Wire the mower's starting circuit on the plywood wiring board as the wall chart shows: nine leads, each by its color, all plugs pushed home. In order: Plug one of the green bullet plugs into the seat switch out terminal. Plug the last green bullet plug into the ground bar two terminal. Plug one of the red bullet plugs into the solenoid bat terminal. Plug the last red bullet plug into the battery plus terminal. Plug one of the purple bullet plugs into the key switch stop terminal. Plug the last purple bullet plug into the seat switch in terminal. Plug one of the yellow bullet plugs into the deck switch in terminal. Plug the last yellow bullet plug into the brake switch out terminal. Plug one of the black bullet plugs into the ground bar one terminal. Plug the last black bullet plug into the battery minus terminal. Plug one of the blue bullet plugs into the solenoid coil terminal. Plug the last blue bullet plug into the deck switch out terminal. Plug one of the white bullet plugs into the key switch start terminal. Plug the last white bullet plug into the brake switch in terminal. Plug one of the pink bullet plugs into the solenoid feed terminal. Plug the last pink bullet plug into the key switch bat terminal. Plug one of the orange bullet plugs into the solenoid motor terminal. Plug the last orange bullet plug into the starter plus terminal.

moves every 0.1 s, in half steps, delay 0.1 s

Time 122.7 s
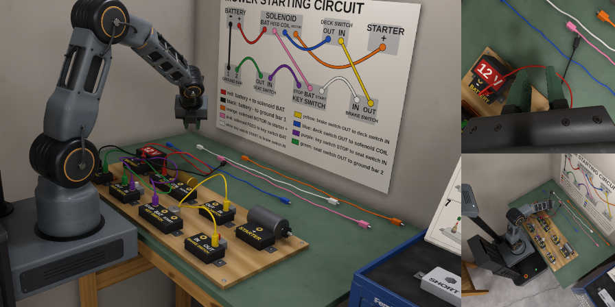C520 R476606606503575566600500495024e429522519

R543516506528526497500
R536514507525522495500
R533516507522520495500
R531522508520518494500
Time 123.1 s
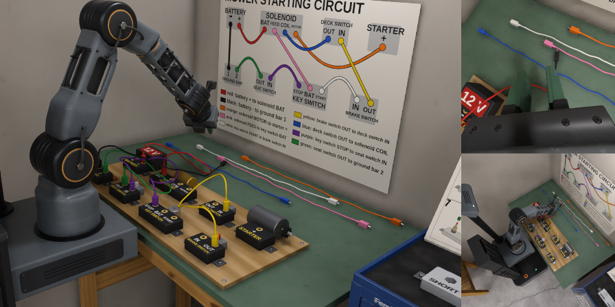C520 R484609607518561577597500478024e432524521

R529532507520518494500
R527550506518518495500
R522570502515514495500
R514580500509508497500
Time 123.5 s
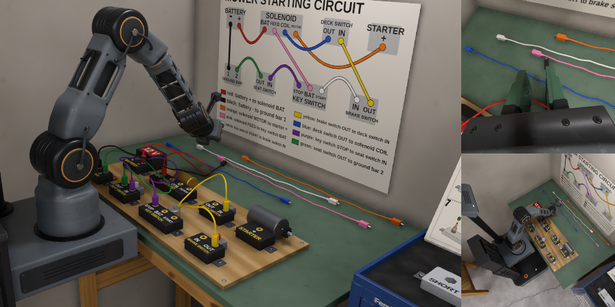C520 R490617608528551581594500467024e437527525

R506574499504504498500
R501554498
R500536500
R500516500
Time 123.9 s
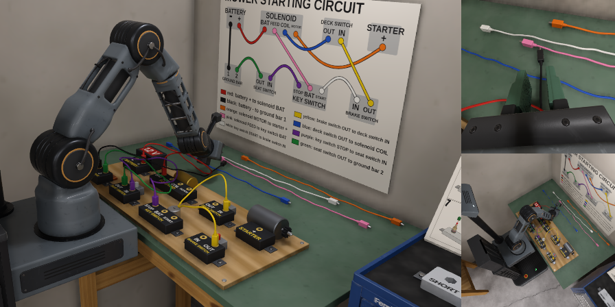C520 R491631608531548582593500464024e444535533

hold
hold
R503502507500500500497
R507506519500502500497
R513512535500504500500
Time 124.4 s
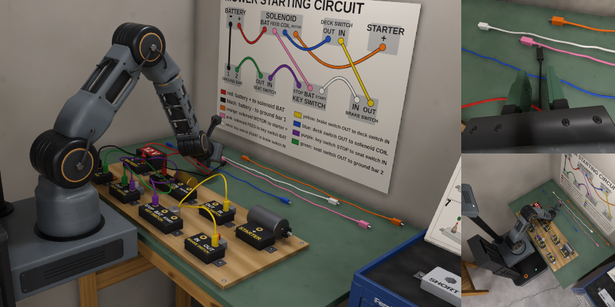C520 R491632609531548582593500464024e445537536

R519514548500506500500
R522518555499506502500
R522518555499506502500
R516520541500506500500
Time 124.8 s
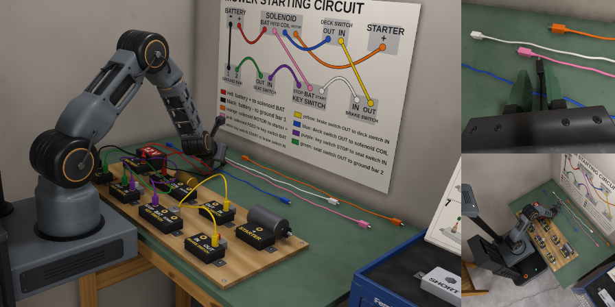C520 R495636619534549580592500461021e447544542

R511520524
R505520510
R502518504
R499510502
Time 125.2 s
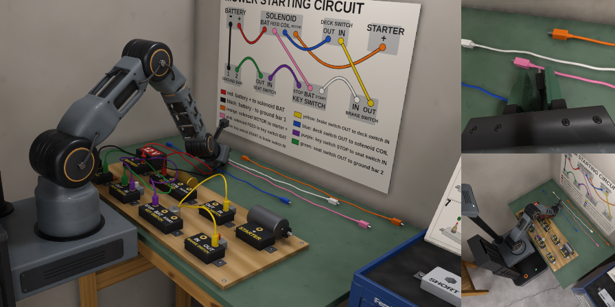C520 R498640624536549579591500459021e449548545

hold
hold
R501500498500500500479
hold
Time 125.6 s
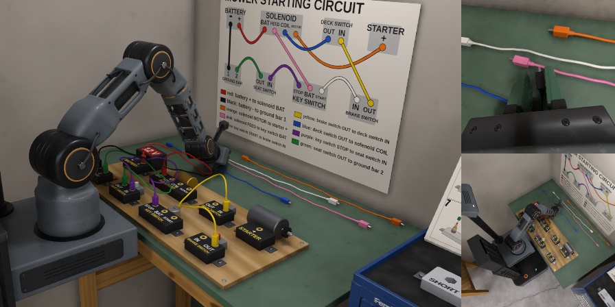C520 R497641624536549579591500459021e449548546

R500500500
hold
hold
hold
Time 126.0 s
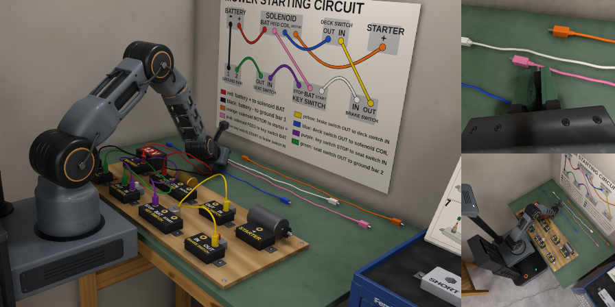C520 R497641624536549579591500459012e449548546

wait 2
R500488500
R500474500
R500450500
R500430500
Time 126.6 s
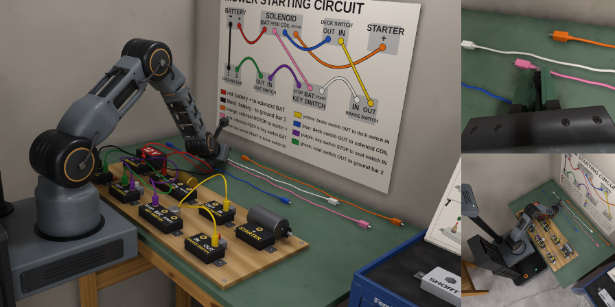C520 R497637624536549579591500459012e448547545

R500406500
R497400501497498501500
R493414500494490501500
R490434501491484503500
